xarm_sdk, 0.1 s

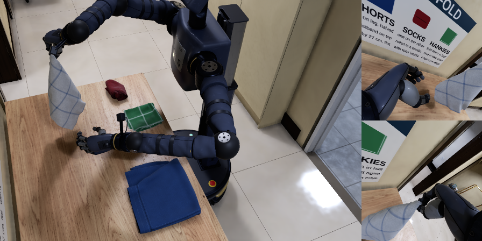R 621 8 1194, 8 -24 -97, 66 -71 24, 0, tips 17 44 123, 23 52 126, 8 49 126, -13 47 122, -27 48 109. L 558 262 1011, 26 -87 -41, -96 -28 -1, 42, tips 15 -19 124, 21 -75 125, 4 -75 125, -12 -76 122, -28 -78 109. Base. Camera 552 1165 2046, -25 -62 -74, -95 31 6
right.set_servo_cartesian([621.5, 7.5, 1193.7, 166.2, 5.8, 41.4])
right.set_gripper_position(0)
right.move_thumb(16.8, 44.1, 123.4)
right.move_index(23.2, 51.9, 126.1)
right.move_middle(7.9, 49.2, 126.4)
right.move_ring(-12.6, 47.2, 121.8)
right.move_little(-27.2, 48.5, 109.1)
left.set_servo_cartesian([558.5, 262.2, 1010.9, -179.3, -65.7, -74.2])
left.set_gripper_position(369)
left.move_thumb(15.2, -18.6, 124.1)
left.move_index(21.1, -75.1, 125.4)
left.move_middle(3.9, -75.5, 124.9)
left.move_ring(-12.2, -76.1, 121.6)
left.move_little(-27.6, -78.0, 109.0)
base.move(0.0, 0.0, 0.0)

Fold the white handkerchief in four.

right.set_servo_cartesian([616.9, 9.8, 1194.5, 166.9, 6.6, 50.5])
right.move_thumb(19.6, 73.1, 107.9)
right.move_index(18.7, 32.0, 116.7)
right.move_middle(5.0, 38.5, 120.4)
right.move_ring(-12.6, 47.1, 121.8)
right.move_little(-27.1, 48.4, 109.1)
left.set_servo_cartesian([558.4, 262.2, 1010.9, -179.3, -65.7, -74.2])
left.set_gripper_position(367)
left.move_thumb(15.3, -18.3, 124.1)
left.move_index(21.1, -74.6, 125.4)
left.move_middle(3.8, -75.3, 124.9)
left.move_ring(-12.2, -75.9, 121.6)
left.move_little(-27.6, -77.8, 109.0)
